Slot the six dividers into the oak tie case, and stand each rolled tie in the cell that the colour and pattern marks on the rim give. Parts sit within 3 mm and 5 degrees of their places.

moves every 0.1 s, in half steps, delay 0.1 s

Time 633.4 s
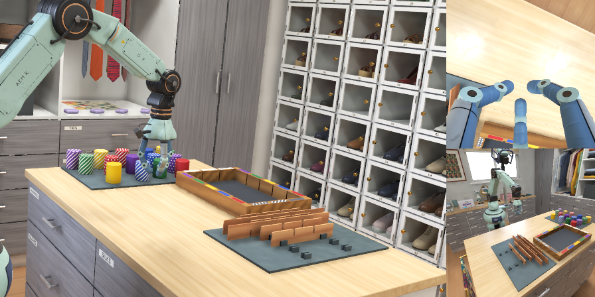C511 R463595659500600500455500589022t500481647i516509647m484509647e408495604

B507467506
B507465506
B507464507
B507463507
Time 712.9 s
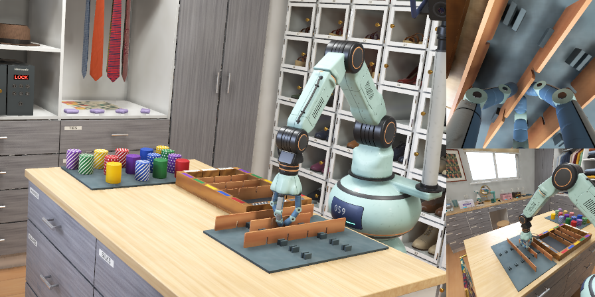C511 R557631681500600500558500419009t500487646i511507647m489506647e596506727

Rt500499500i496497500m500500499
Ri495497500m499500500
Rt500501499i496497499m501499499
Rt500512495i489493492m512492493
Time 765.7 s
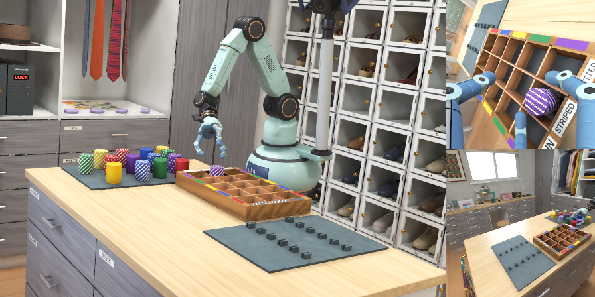C511 R499605791523561424467578553076t500454647i540523647m460523647e522492861

R467500500497472524500
R466500499497472524500
R466500499497472524500
R466500499497472524500
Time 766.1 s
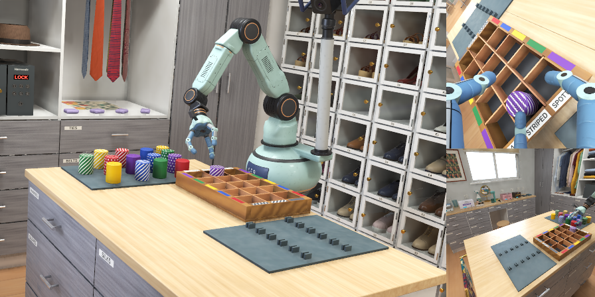C511 R492606791527565429442570541076t500454647i540523647m460523647e518495861

R467498500498472526500
R467498500497472527500
R467500497495474526500
R466500499497474524500
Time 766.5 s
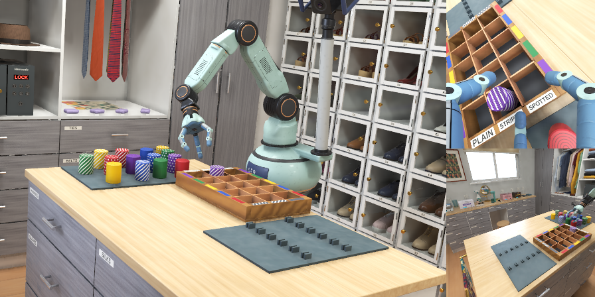C511 R484605791529569433422557525076t500454647i540523647m460523647e516497860

R467500500498472526500
R467500500498472526500
R467500497497472524500
R469498498498472523500
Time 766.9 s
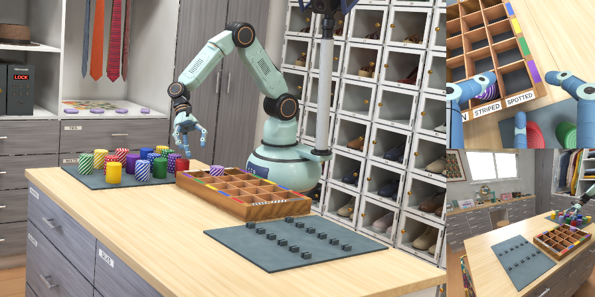C511 R477606791529573438409541506076t500454647i540523647m460523647e513499859

R467500500500472524500
R466500499500472524500
R466500499498470523500
R467500500499470521500
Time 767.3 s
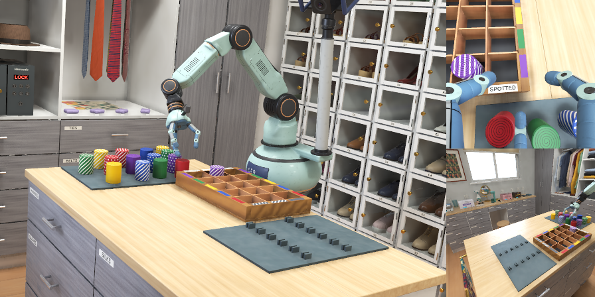C511 R470605791528578444404524485076t500454647i540523647m460523647e510502858

R467500500501470523500
R467498497501470523500
R467500497501470523500
R469500498499470521500
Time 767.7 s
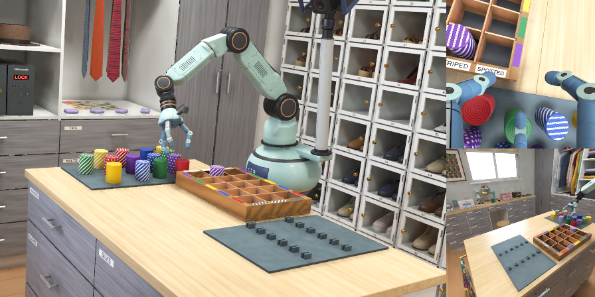C511 R462605791528582450408508463076t500454647i540523647m460523647e508505856

R469500498499472521500
R466500499500472524500
R466498499500470524500
R467498500501470523500
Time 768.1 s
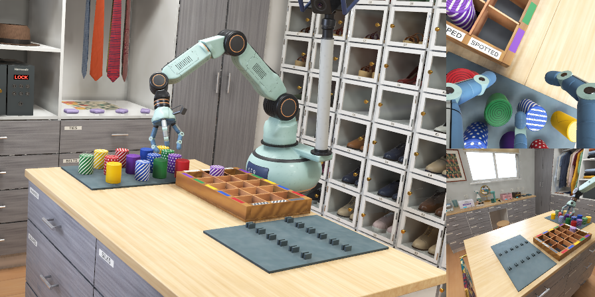C511 R455606790524587456418493443076t500454647i540523647m460523647e506508855

R469500498501470523500
R469500498498470523500
R469500498498470523500
R467500500501470523500
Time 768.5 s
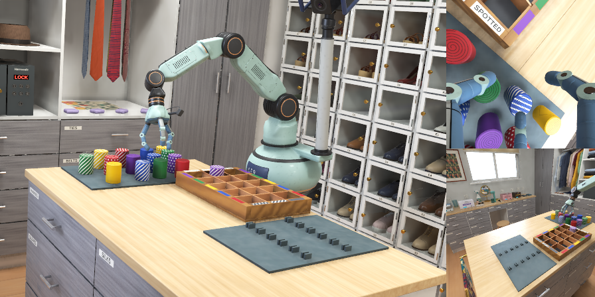C511 R448605790518590461436480425076t500454647i540523647m460523647e504510853

R467500500502470521500
R469500498504472520500
R469500498506472520500
R469500498509470519500
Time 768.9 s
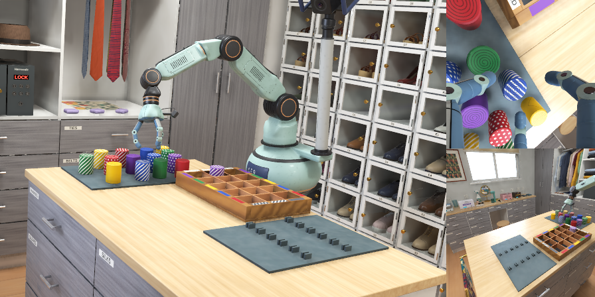C511 R440605791512593466459473413076t500454647i540523647m460523647e502513852

R469500498511470518500
R470500497509474517500
R482500499506484511500
R494500500
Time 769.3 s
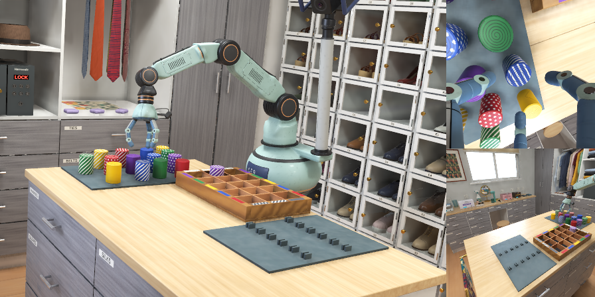C511 R433605790506596474483476405076t500454647i540523647m460523647e500518849

hold
hold
R487500499502488507500
R473500500506474514500
